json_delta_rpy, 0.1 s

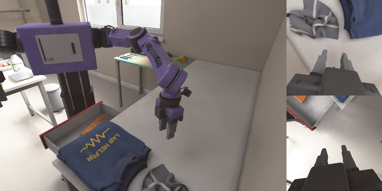R 399 -213 1087, 0 1 -100, 100 3 0, 39. L 666 368 1012, 0 0 -100, -99 -17 0, 38. Base. Camera 1056 154 1416, -82 26 -50, 30 95 0

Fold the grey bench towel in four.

{"left": {"position": {"x": 0.7, "y": -0.5, "z": 0.1}}}
